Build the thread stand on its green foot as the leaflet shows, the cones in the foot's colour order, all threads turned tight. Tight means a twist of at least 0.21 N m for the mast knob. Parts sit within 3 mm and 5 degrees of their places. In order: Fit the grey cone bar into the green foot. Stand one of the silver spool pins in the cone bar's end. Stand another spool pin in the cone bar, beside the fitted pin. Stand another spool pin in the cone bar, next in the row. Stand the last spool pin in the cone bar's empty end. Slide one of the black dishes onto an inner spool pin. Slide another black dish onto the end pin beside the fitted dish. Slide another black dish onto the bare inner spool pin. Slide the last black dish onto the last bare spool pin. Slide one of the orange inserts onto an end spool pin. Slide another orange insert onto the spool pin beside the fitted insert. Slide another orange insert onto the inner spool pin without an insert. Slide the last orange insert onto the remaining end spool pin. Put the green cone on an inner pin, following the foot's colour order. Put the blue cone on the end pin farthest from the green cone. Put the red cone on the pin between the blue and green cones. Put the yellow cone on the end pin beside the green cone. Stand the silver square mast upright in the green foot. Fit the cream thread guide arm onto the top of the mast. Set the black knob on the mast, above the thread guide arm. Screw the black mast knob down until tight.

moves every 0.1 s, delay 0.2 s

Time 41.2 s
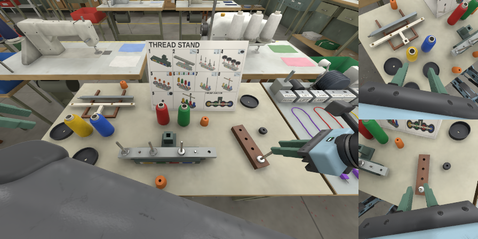C553 R571584287474586543586501551028e638545206 L392570301534588534571500429050e354555215 E517553

R500517501
R499526501
R499529500
R500522499
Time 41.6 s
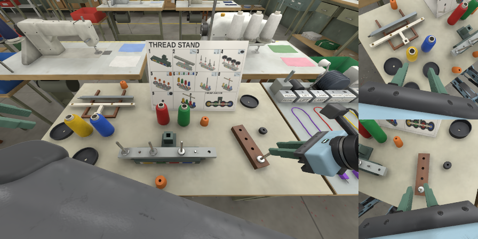C553 R571588287474586543586501551028e638547206 L392570301534588534571500429050e354555215 E517553

R501511500
R500504500
hold
hold
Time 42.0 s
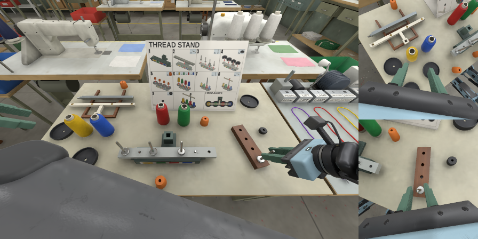C553 R571597288474586543586501551028e637550205 L392570301534588534571500429050e354555215 E517553

hold
R500499500500500500472 L500500500500500499540
L500500500500500499540
R500500500 L500500500500500500540
L500500500500500500540
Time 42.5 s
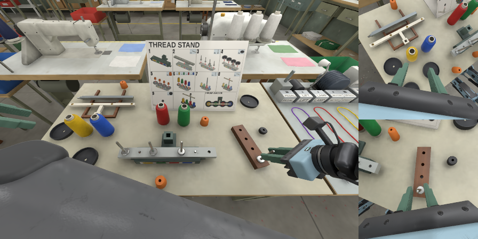C553 R571597287474586543586501551026e637550205 L392570301535587534571500429050e354555215 E517553

L500500500500500500531
hold
hold
hold
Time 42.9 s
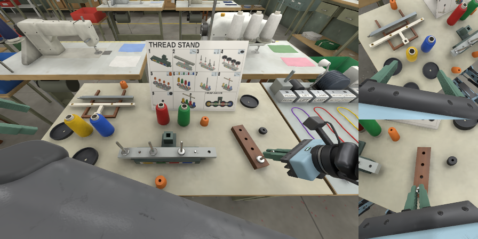C553 R571597287474586543586501551007e637550206 L392570301535587534571500429108e354556215 E517553

R500494500 L502503499500502501500
R500483500 L506507496499505501500
R492475501 L511513492498509501500
R477473503500499501500e498493523 L515519488498514502500
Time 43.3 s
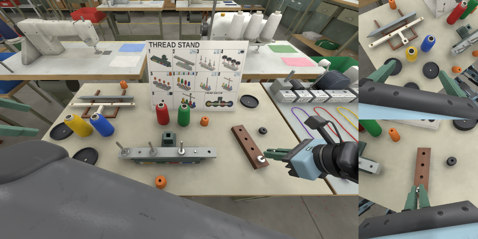C553 R571595287474586543586501550007e637550205 L393571301535588533569500428110e354555215 E517553

R463476505 L517523487498517503500
R453482506500499500500 L518525487498517503500e501502502
R447488506500499500500 L517525487498517503500e500501501
R445492507500499500500 L516526488498517503500e499499502
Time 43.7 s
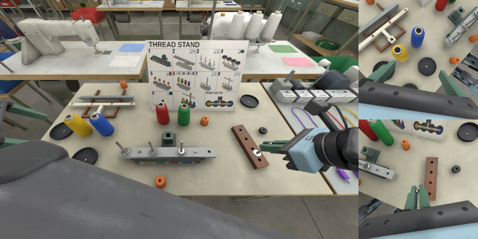C553 R559584289473586543586501551007e636547215 L400579295538590523552500415110e355555214 E517553

R445495506500498501500 L515527488498517503500e499499504
R445498506 L514527489498517503500e498497506
R455503505 L511528490499517504500e498497507
R472508503 L509529492499517504500e497497509
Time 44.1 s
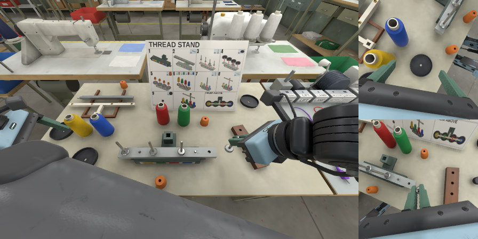C553 R535581291472586542584502553007e625548242 L407591290538592510528499404110e354556215 E517553

R488507501 L507525494499515503500e497497510
R497504500500499500500 L504519496500512502500
L501512498500507501500
hold
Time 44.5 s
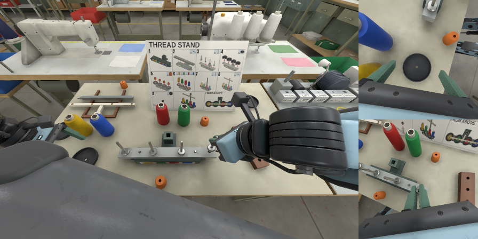C553 R524584292472586542584502554007e615549255 L410603287535594500504498400110e353554219 E517553

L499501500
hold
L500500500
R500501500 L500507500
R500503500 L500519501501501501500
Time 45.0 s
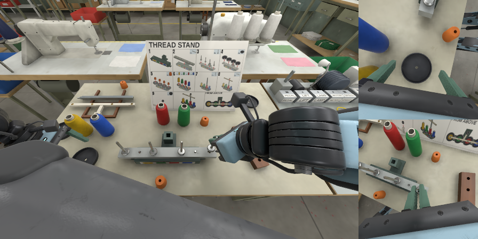C553 R524584292472586541584502554007e615550254 L410605286534594498500498400110e353554220 E517553

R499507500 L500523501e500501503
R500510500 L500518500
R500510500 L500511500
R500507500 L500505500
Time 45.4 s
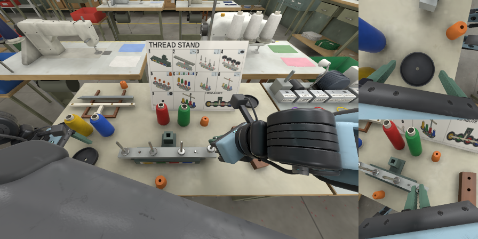C553 R524586292472587541584502554007e615551254 L410612286533594498500498400110e353553221 E517553

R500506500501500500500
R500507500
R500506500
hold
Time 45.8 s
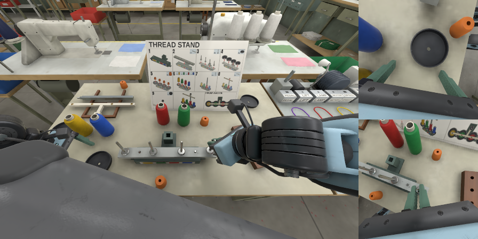C553 R524589292472586542584501554007e615553254 L410615287533594499500499400110e353553221 E517553

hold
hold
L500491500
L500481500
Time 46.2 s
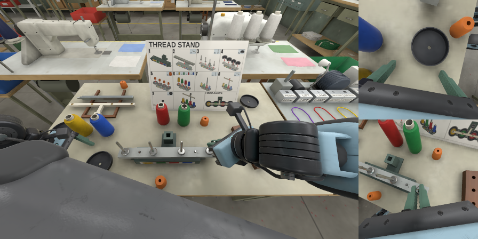C553 R524591292472586542584501554007e615554253 L410615287533594499500499400110e353553221 E517553

L500478500e500502496
L500480500e500503497
L501488500
hold
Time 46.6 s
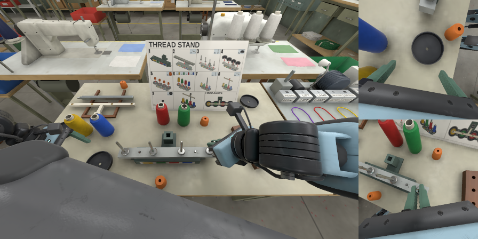C553 R524591292472586542584501554007e615554253 L410607287533594499500499400110e353553220 E517553

L500500500
hold
R500500500500500500519
hold
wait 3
